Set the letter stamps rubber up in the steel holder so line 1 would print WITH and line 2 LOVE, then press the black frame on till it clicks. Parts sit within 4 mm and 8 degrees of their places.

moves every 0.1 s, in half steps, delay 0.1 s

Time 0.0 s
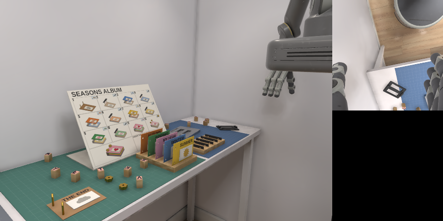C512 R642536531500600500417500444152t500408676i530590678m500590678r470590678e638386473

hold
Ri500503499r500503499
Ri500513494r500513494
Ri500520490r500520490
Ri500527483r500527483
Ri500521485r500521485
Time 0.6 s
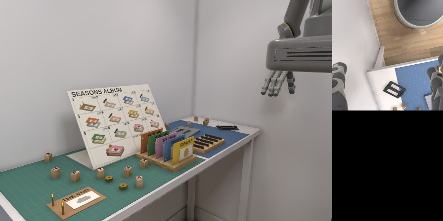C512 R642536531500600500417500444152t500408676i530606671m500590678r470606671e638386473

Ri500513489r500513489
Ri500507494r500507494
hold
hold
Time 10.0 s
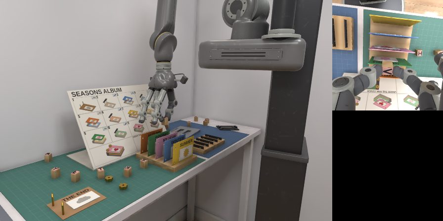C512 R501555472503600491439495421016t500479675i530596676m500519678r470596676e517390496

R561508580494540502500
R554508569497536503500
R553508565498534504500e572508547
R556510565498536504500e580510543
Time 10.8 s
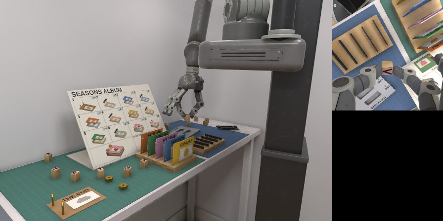C512 R526559506490598485405486472016t500479675i530596676m500519678r470596676e555395521

R537548604507568499500
R506556596508562491500
R481558581507552484500
R468556568507544484500
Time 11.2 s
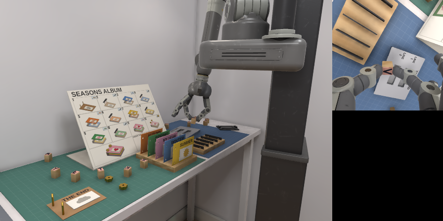C512 R537570531484599496404486525016t500479675i530596676m500519678r470596676e562404530

R465546552506532485500
R470532535503520487500
R480516517502510493500
hold
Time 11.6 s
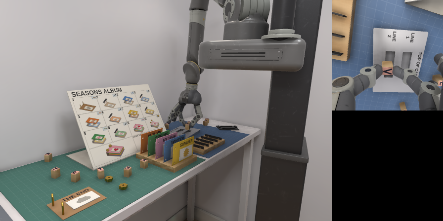C512 R530581543495600501413495549016t500479675i530596676m500519678r470596676e541413532

hold
hold
R499508498500498500500
R499518498
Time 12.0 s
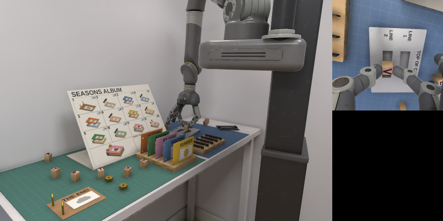C512 R530581544496600502414495551016t500479675i530596676m500519678r470596676e538414532

R499518498
R500514500
R500512500
R500512500
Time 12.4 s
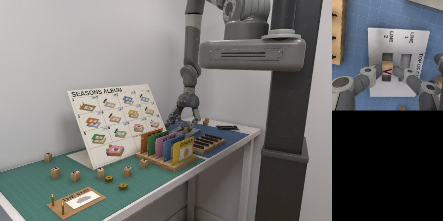C512 R529585543496600502413496550016t500479675i530596676m500519678r470596676e537417533

R500508500
hold
hold
R500500500t500508497i500499500m500488495r500499500
R500502500t500503499m500496499
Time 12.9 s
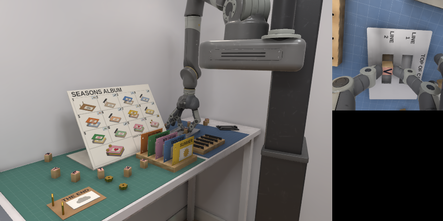C512 R529587544496600502413496550016t500479675i530596676m500519678r470596676e536419534

Rt500499500i500501500m500501500r500501500
Rt500498500i500501500m500502500r500501500
Rt500496500m500502500
R500498500t500496500m500503500
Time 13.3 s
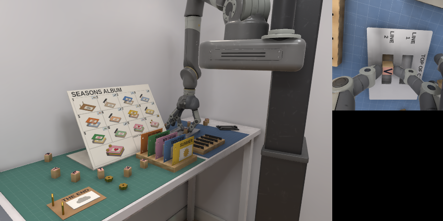C512 R529587544496600502413496550020t500478675i530596676m500521678r470596676e536419534

R500492500
R499484498t500498500i500513493m500503500r500513493
R499464496500502500500t500498500i500519489r500519489
R495444491500512500500i500519488r500519488
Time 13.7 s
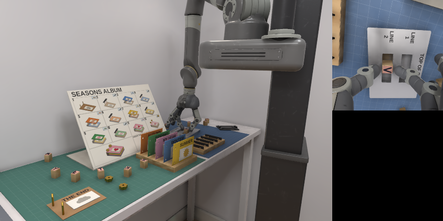C512 R529585543496600502413495550027t500474675i530599674m500524678r470599674e537418533

R479436468502540506500i500515489r500515489
R461436444503566513500i500511492r500511492
R453446427504580515500i500507494r500507494e482446450
R451456421506586513500i500504497r500504497e462458448
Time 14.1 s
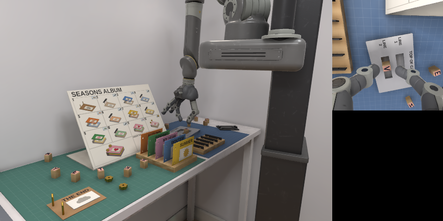C512 R525572537492600505432491573029t500473675i530621660m500525678r470621660e537404525

R449464420509582511500e443468443
R445468418512576508500e428474435
R451476421509566505500e423482429
R453482427508556504500e421488423
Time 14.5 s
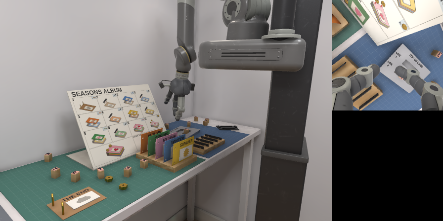C512 R513563519490598519489480598029t500473675i530625657m500525678r470625657e525396511

R454484432508550501500e424490415
R454486434507544499500e432490408
R455490436506536501500e441492406
R455492439504532499500e448494406
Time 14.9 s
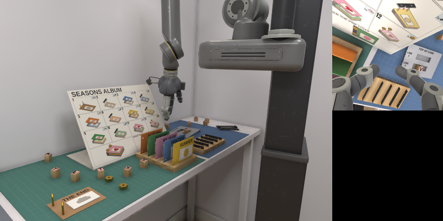C512 R503559504498596527528475592029t500473675i530625657m500525678r470625657e509394493

R456492440504530499500
R453494440504528499500
R453498437502526499500e477506454
R450500433502526499500e484512490
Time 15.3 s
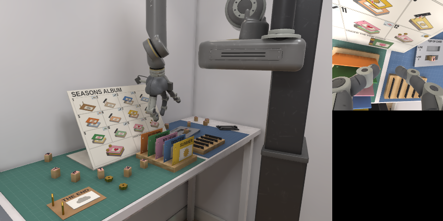C512 R493557490505595530550471582029t500473675i530625657m500525678r470625657e500393473

R442500423502528499500e478520492
R433502410499530498500
R429510401496528498500
R429518401494526499500
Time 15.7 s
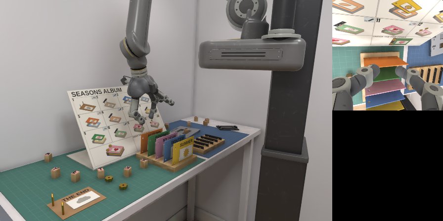C512 R481557472512595530566470569029t500473675i530625657m500525678r470625657e495397469

R431524404493522504500
R434532404489520506500
R436544407486520509500
R437552412483518511500
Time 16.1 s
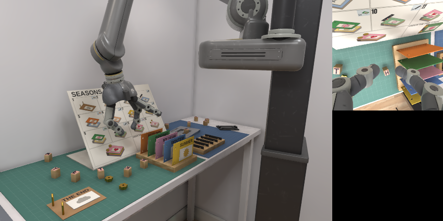C512 R465562449516596522578474558029t500473675i530625657m500525678r470625657e486407463

R444560417480516514500
R452562426480514517500
R465552446483510514500
R479536468489506512500
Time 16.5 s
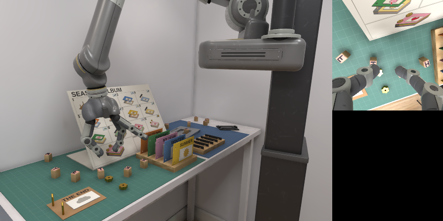C512 R453575430509599508586488549029t500473675i530625657m500525678r470625657e478419458

R490518488
R496504498497500503500
R500498503498500501500
hold
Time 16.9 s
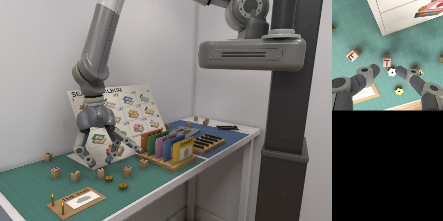C512 R450580425505600503588495547029t500472675i530625657m500525678r470625657e476423457

R501504502
R498520501
R500534503500498500500
R500534503
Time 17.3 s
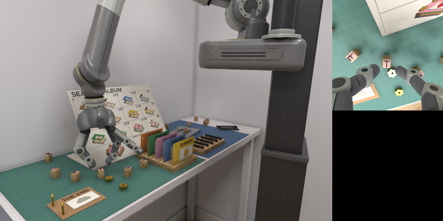C512 R450582426504600502588495547029t500472675i530625657m500525678r470625657e476424456

R501524502
R502512499
hold
hold
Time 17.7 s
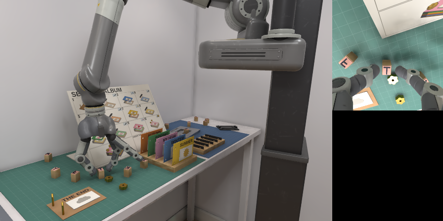C512 R450588426505600502587495548029t500472675i530625657m500525678r470625657e474429455

Rm500499500
R500500503t500504500m500495500
R497502503
Rm500495500
R500500500t500504501m500495500
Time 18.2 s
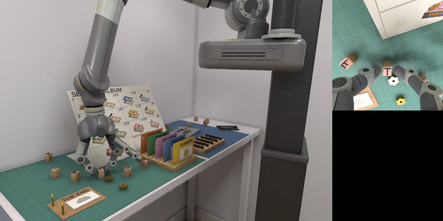C512 R449588426504600502588495548022t500475675i530625657m500521678r470625657e474429455

Rt500504501
Rt500504500
Rt500503499m500495498
Rt500506497i500497503m500488495r500497503
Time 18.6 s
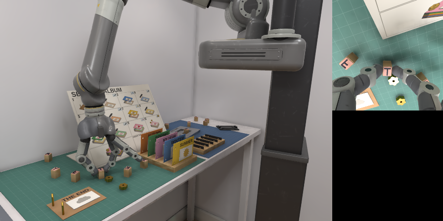C512 R449588426504600502588495548016t500479676i530625657m500518678r470625657e474429456

R500496500t500510496i500493506m500482493r500493506
R501490502t500510496i500491508r500491508
R503474503t500510496i500492506r500492506
R503452510502498499500i500491506r500491506
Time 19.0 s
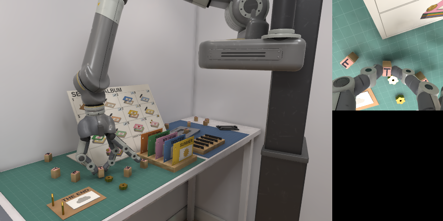C512 R449586426504600502588495548012t500480675i530617663m500515677r470617663e474428456

R510430534506494498500i500494504r500494504
R518420563509492495500i500498501
R528426581511490494500
R538438593512488495500t500510496r500503498e544436531
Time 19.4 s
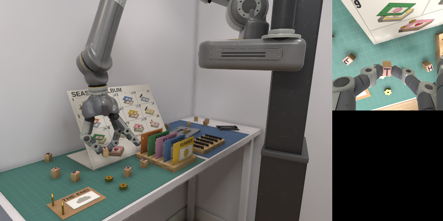C512 R451573434505600507586492551012t500480675i530604673m500515677r470605672e480416462

R547450598510488497500
R554462600507490499500
R558474602506490501500
R564482603504490502500
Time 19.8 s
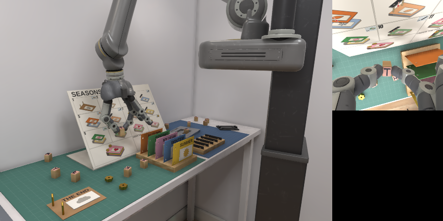C512 R463561458505599514580487558012t500480675i530602674m500516677r470604673e490403470

R570488598504490502500
R572494591503490503500
R562498578503492503500
R553502565501494502500
